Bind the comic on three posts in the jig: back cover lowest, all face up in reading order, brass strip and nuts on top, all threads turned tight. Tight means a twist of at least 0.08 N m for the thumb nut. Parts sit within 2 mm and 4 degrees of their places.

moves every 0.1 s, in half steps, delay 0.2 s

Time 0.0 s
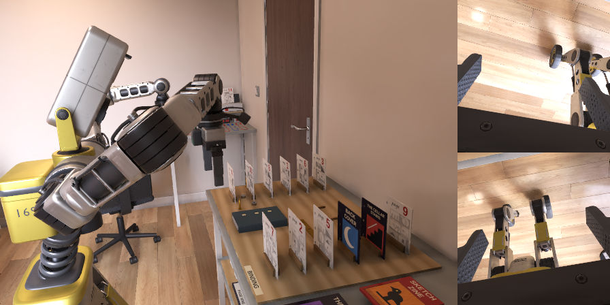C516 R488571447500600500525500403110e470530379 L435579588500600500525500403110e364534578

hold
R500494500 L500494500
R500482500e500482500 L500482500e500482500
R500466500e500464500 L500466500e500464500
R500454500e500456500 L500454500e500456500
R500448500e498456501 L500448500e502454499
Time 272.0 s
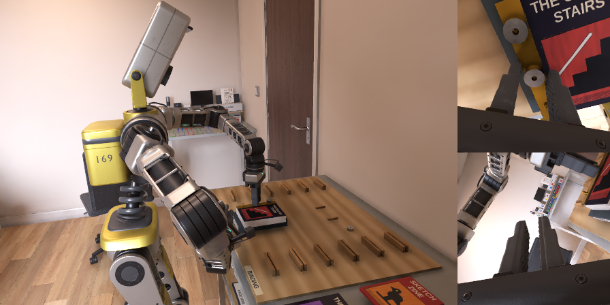C516 R495614490513481597557582508013e484570389 L521633539500600500474500403029e487560600

L500500500500390500500
L500500500500390500500e498504501
L500500500500390500500
L500500500500390500500
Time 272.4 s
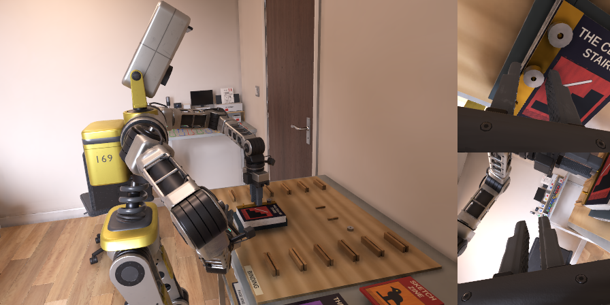C516 R495614490513481597557582508013e484570389 L521633538500600500554500416029e486563600

L500500500500388500500
L500500500500388500500
L500500500500390500500
L500500500500390500500
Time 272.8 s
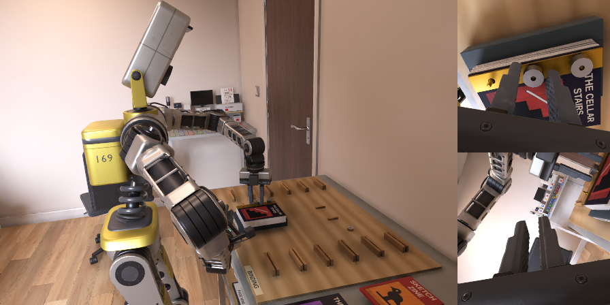C516 R495614490513481597557582508013e484570389 L521633538500600500600500495029e486565600

L500500500500390500500
L500500500500390500500
L500500500500390500500e497508502
L500500500500390500500
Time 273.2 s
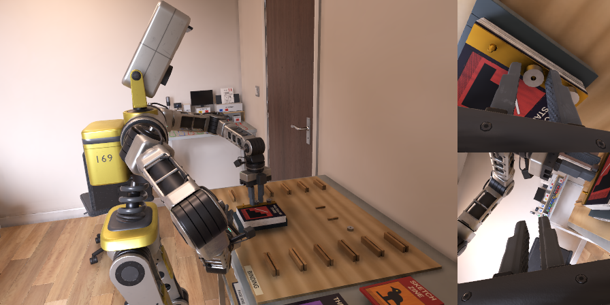C516 R495614490513481597557582508013e484570389 L521632538500600500571500570029e485568600

L500500500500390500500
L500500500500390500500
L500500500500390500500
L500500500500390500500
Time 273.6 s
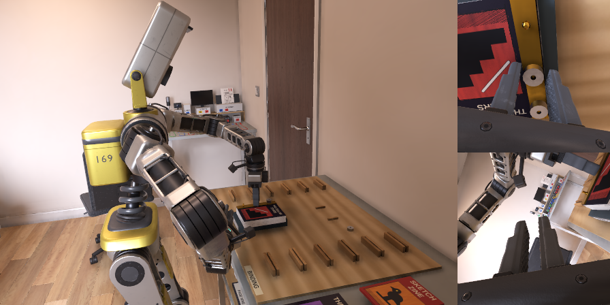C516 R495614490513481597557582508013e484570389 L521633538500600500506500600029e484570600

L500500500500398500500
L500500500500436500500
hold
L499500498500496500500
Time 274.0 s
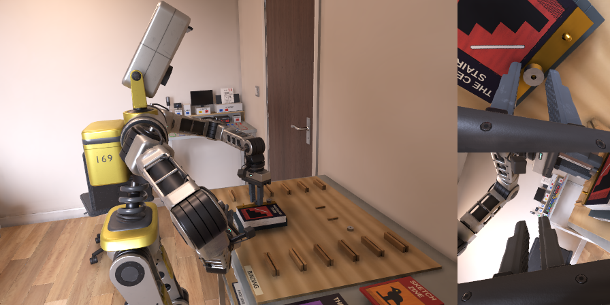C516 R495614490513481597557582508013e484570389 L521632539500600500428500569029e483574600

hold
L500500500
L500500500500508500487
L500500500500546500500
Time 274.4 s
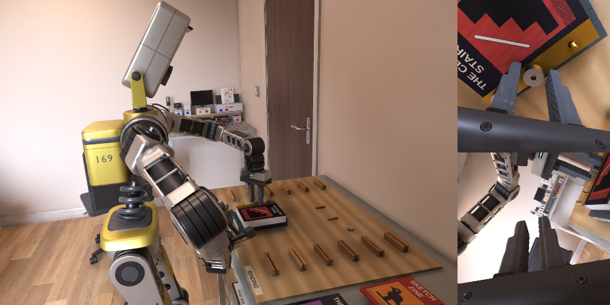C516 R495614490513481597557582508013e484570389 L521633538500600500424500566029e483574600

L500500500500588500500
L501500502500608500500
L501500502500610500500e507478500
L501500502500610500500
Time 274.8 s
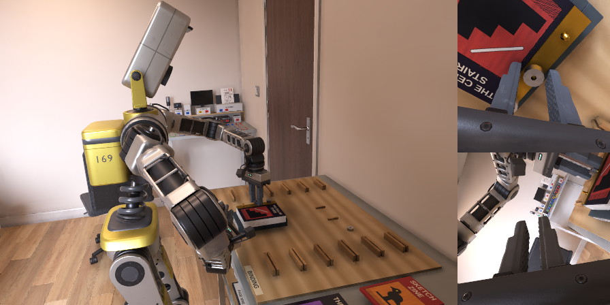C516 R495614490513481597557582508013e484570389 L521633538500600500460500592021e484572600

L500500500500610500500
L500500500501610497500
L500500500501610497500
L500500500500610500500
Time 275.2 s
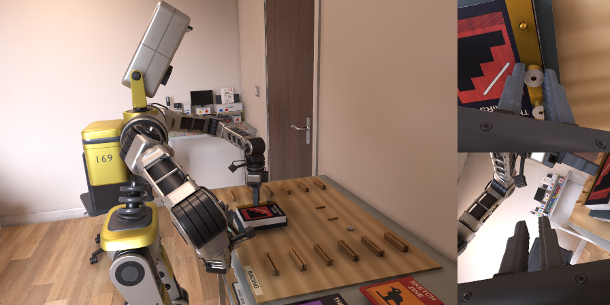C516 R495614490513481597557582508013e484570389 L521633538499600500532500595021e485569600

L500500500501610502500
L500500500500610500500
L500500500500612500500
L500500500500612500500
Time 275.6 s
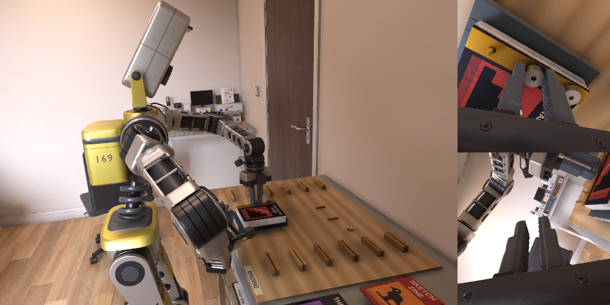C516 R495614490513481597557582508013e484570389 L521633538500600500595500530021e486566600

L500500500500610500500
L500500500500610500500
L500500500500610500500
L500500500500610500500
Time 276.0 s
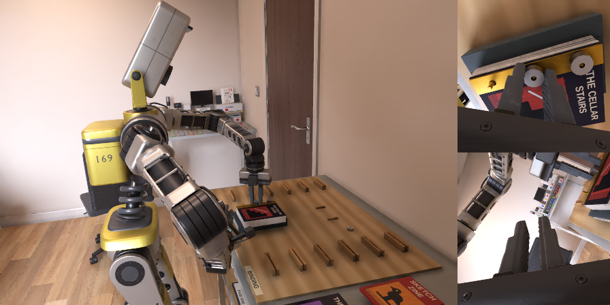C516 R495614490513481597557582508013e484570389 L521633538500600500586500449021e486564600

L500500500500610500500e505484497
L500500500500610500500
L500500500500610500500
L500500500502610499500
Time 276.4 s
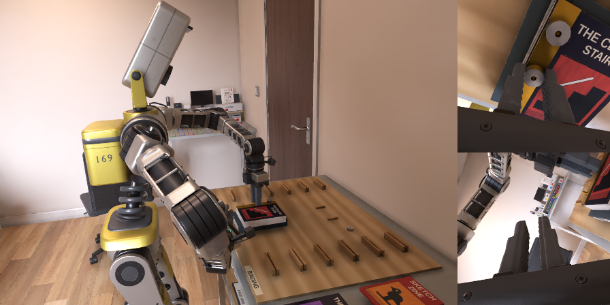C516 R495614490513481597557582508013e484570389 L521633538500600500531500405021e487561600

L500500500502604499500
L501500502500564500500
L501500502500516500510
L501500502500460500508
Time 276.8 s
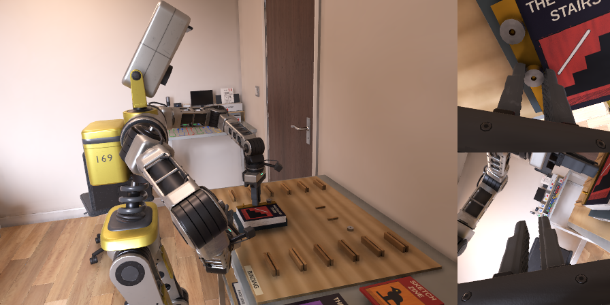C516 R495614490513481597557582508013e484570389 L521633538500600500447500415021e487559600

L500500500500416500500
L500500500500398500500
L499500498500394500500
L500500500500394500500
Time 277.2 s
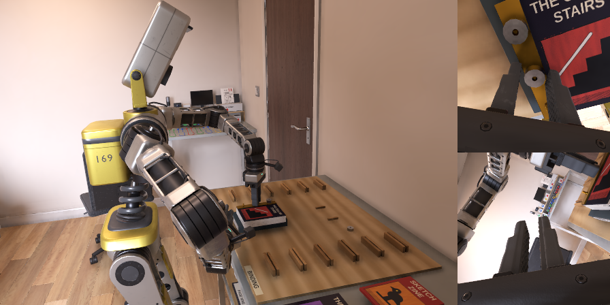C516 R495614490513481597557582508013e484570389 L521633538500600500482500402029e487561600

L500500500500396500500
L500500500500394500500e500502500
L500500500500394500500
L500500500500396500500
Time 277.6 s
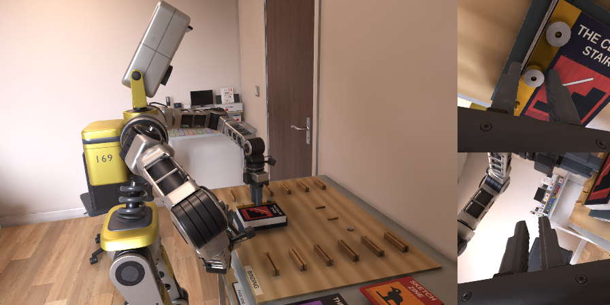C516 R495614490513481597557582508013e484570389 L521633538500600500558500418029e486562600

L500500500500394500500
L500500500500394500500
L500500500500396500500
L500500500500396500500
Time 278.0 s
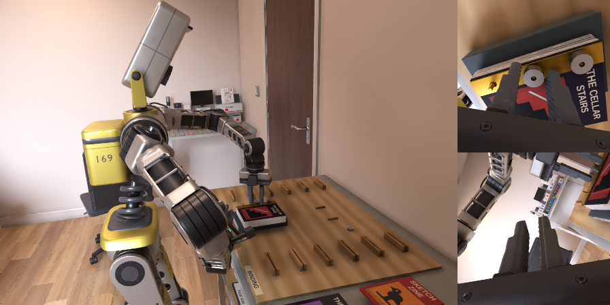C516 R495614490513481597557582508013e484570389 L521633538500600500597500475029e486564600

L500500500500394500500
L500502500500394500500
L500500500500394500500
L500500500500394500500
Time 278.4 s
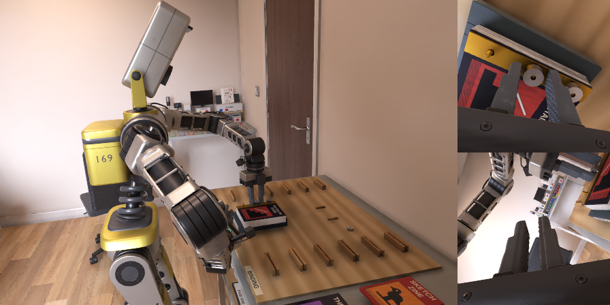C516 R495614490513481597557582508013e484570389 L521633538500600500580500560029e485568600

L500500500500396500500
L500500500500396500500e497506502
L500500500500394500500
L500500500502394499500
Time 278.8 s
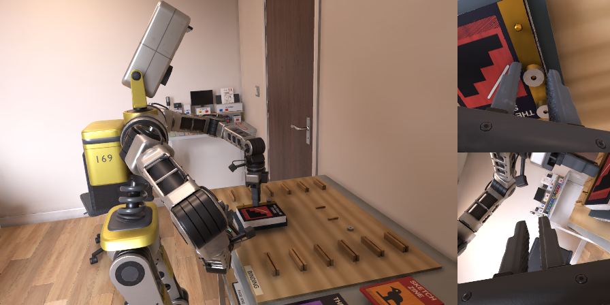C516 R495614490513481597557582508013e484570389 L521633538500600500523500597029e484570600

L500500500500402500500
L500500500500440500500
hold
L500500500500498500500
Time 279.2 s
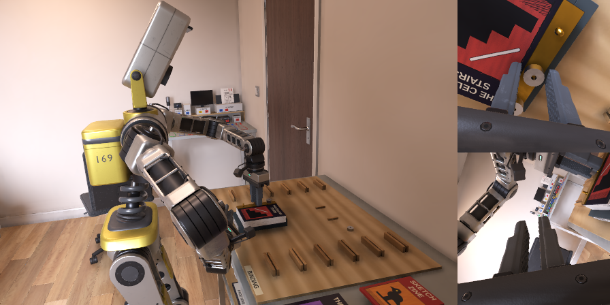C516 R495614490513481597557582508013e484570389 L521633538500600500448500585029e484572600

L499500498500500500500
hold
hold
L502500499500542500471
L502500499500586500500
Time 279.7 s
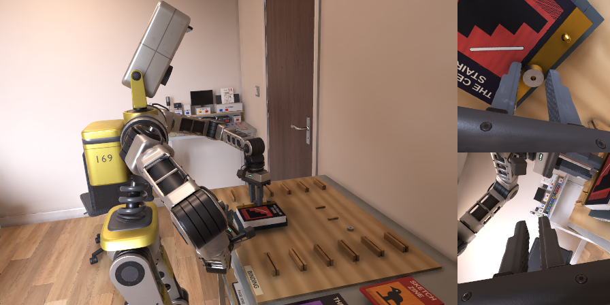C516 R495614490513481597557582508013e484570389 L521633538500600500440500580029e484573600

L501498502500600500500
L501498502500596500500
L500500500500572500500
L500500500500548500500
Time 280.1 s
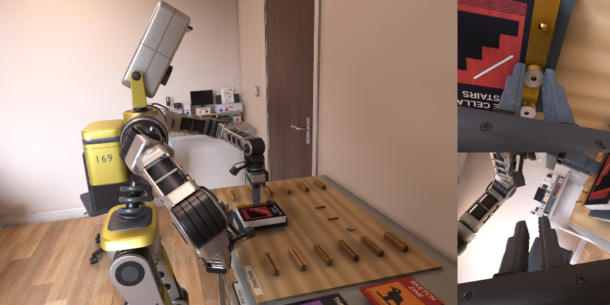C516 R495614490513481597557582508013e484570389 L521633538500600500504500600020e484570600

L500500500500536500500
L500500500500534500500
L500500500500532500500
L500500500500538500500
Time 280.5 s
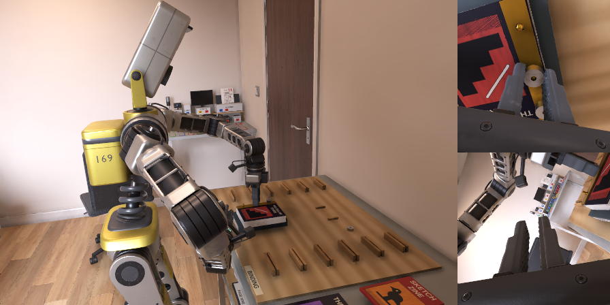C516 R495614490513481597557582508013e484570389 L521633538500600500535500594020e485569600

L500500500500562500500
L500500500500586500500
L500500500500598500500
L500500500500596500500
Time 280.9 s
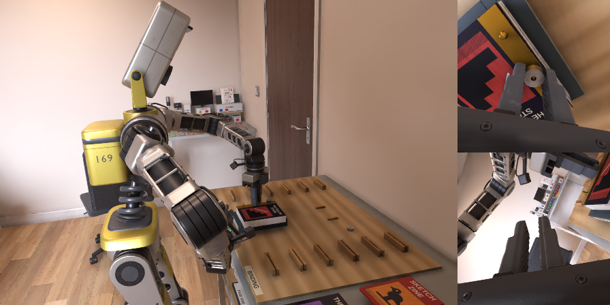C516 R495614490513481597557582508013e484570389 L521633538500600500573500568020e485568600

L500498500500572500500
L500498500500548500500
L500500500500536500500
L500500500500534500500
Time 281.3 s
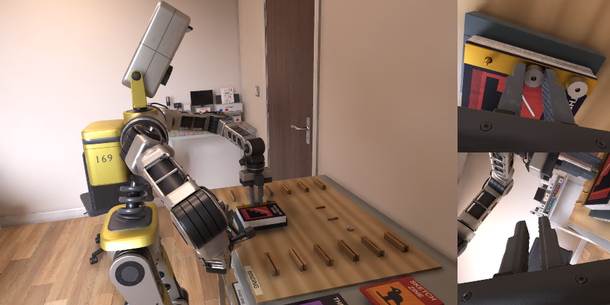C516 R495614490513481597557582508013e484570389 L521633538500600500598500519020e486566600

L500500500500532500500e503488501
L500500500500538500500
L500500500500562500500
L500500500500586500500
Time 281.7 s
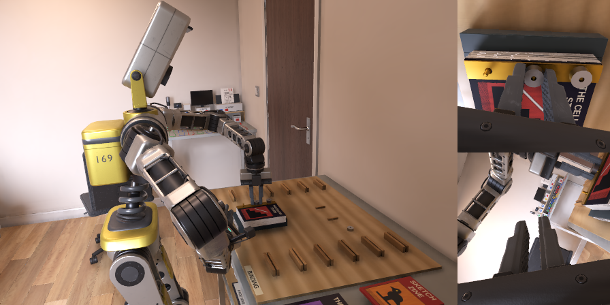C516 R495614490513481597557582508013e484570389 L521633538500600500600500492020e486564600

L500498500500598500500
L501498502500596500500
L500500500500500500500
hold
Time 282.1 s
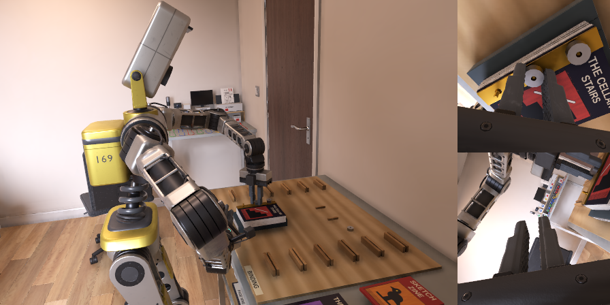C516 R495614490513481597557582508013e484570389 L521633538500600500573500432020e486563600

hold
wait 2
L500500500500500500510
L500500500500500500509
hold
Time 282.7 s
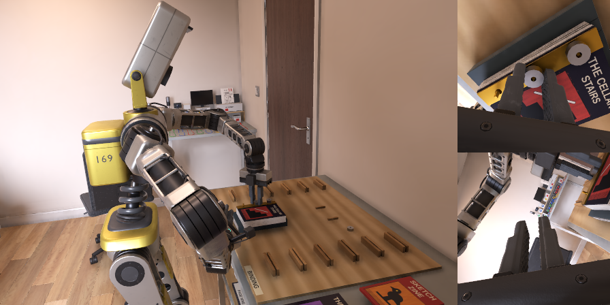C516 R495614490513481597557582508013e484570389 L521633538500600500584500445020e486563600

L500500500500492500500
L500498500500478500500
L500498500500458500500
L500500500500438500487
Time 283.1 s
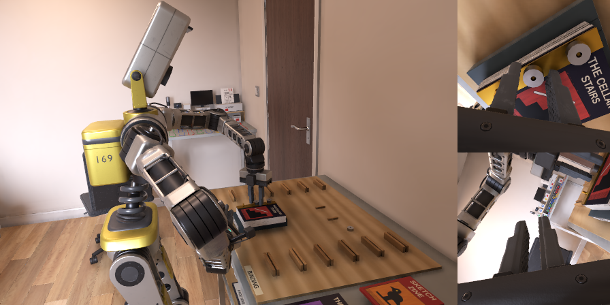C516 R495614490513481597557582508013e484570389 L521633538500600500586500449029e486563600

L502500499500474500500
L500502500500546500500
L500502500499592498500
L500500500498606501500
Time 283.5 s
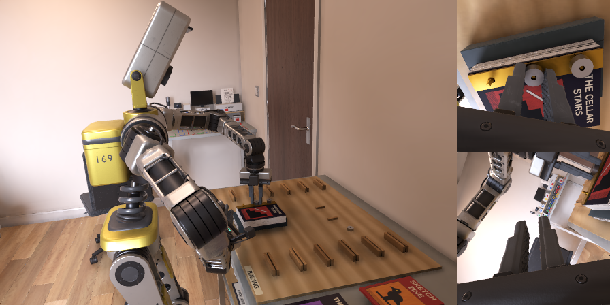C516 R495614490513481597557582508013e484570389 L521633538500600500595500468020e486564600

L500500500500608500500
L502500499500608500509
L500500500500608500500
L500500500500606500500
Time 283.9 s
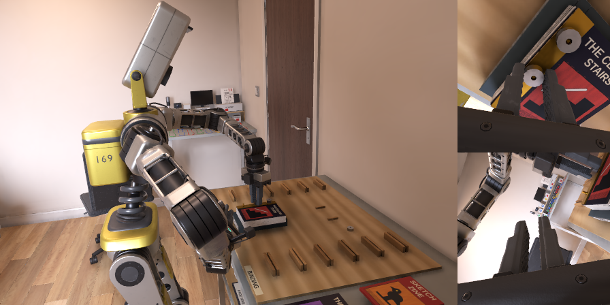C516 R495614490513481597557582508013e484570389 L521633538500600500544500410022e487562600

L500500500500606500500
L500500500500606500500
L500500500500578500500e503488498
L499500498500536500500
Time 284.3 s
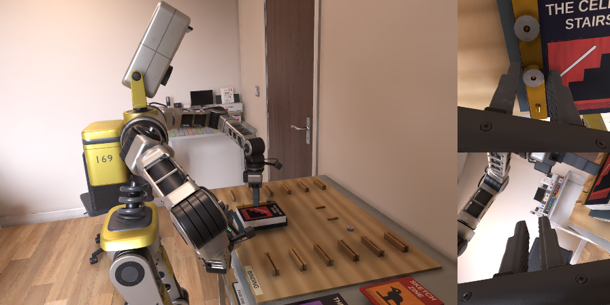C516 R495614490513481597557582508013e484570389 L521633538500600500476500403031e487561600

hold
L500500500
hold
R506504505494500499500 L501488502
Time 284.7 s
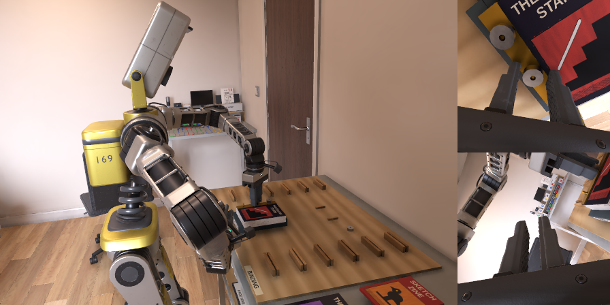C516 R495614490513481597557582508013e484570389 L521633538500600500443500418031e487559599

R516508516488498496500 L499468503
R530514526479496495500 L500454522500490500500
R540522533471494493525 L500450549500476500500
R549526536465496492500 L502452569500468500500
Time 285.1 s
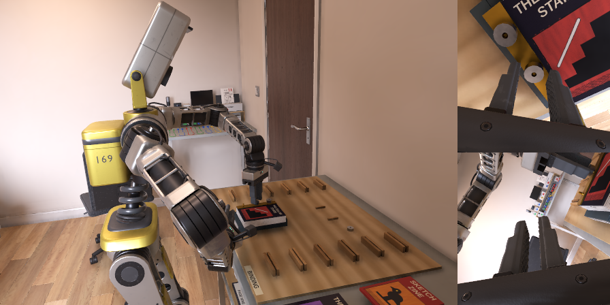C516 R497615492513486598558581504013e485570389 L521629538500600500443500418031e487558600

R555526537464498491500 L500456578500464500500
R563526534463500489500 L500458580500462500500
R568524531464500486500 L500458580500462500500
R574524526464502486500 L500458580501464502500
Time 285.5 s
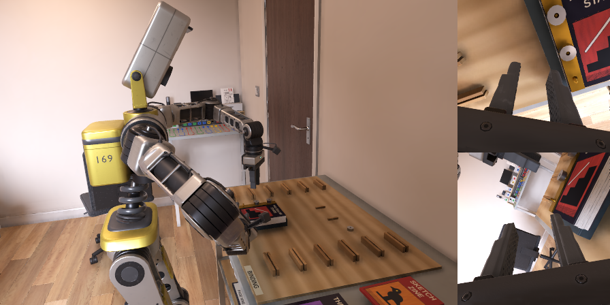C516 R509621501509512599564576485038e492566394 L521618554500600500466500406031e477551613

R580522525465506488500 L503456581501464502500
R585520521465510488500 L501458579500462500500
R589518519465510488500 L500460580500462500500e454480529
R592514517465512488500 L500462573500468500500
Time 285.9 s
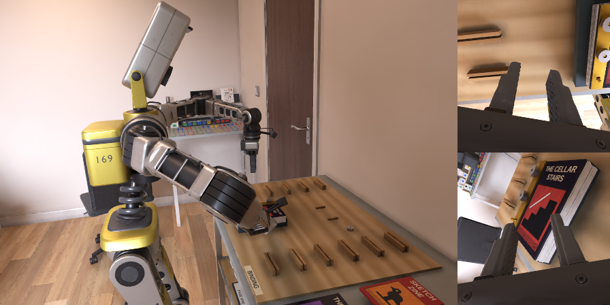C516 R526626507514537592570562464038e501563401 L521608572500600500494500400031e466548621

R595512514466514490500 L501468560500474500500
R597512510467516491500 L501480536500482500500
R598510508467518491500 L500492514
R598508505468520493500e535468568
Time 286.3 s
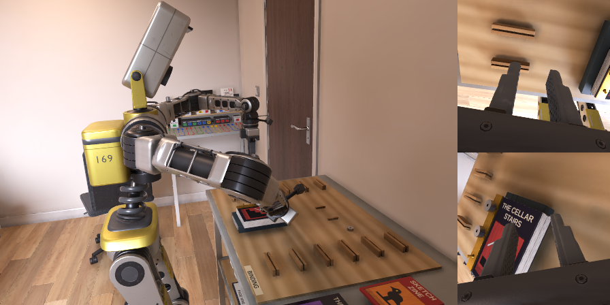C516 R544628510525555579570546446038e508558410 L521601585500600500515499401031e460545625

R597504503471522496500e531468576 L500500500
R596502502472524498500e526480577
R592502499473526499500e518502565
R583504496472528502500e514514563
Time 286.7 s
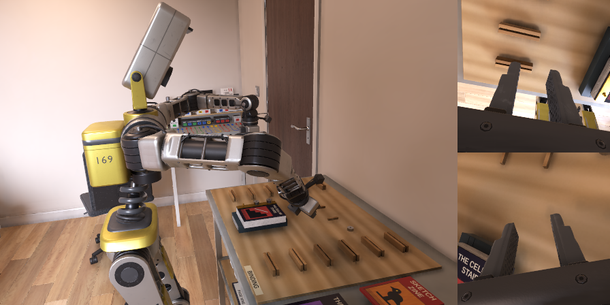C516 R568630511540572557561526425038e518549430 L521600587500600500519500402031e459545625

R577502495475530503500e513510571
R573498496479532505500
R566500493482532505500
R558512492483530504500
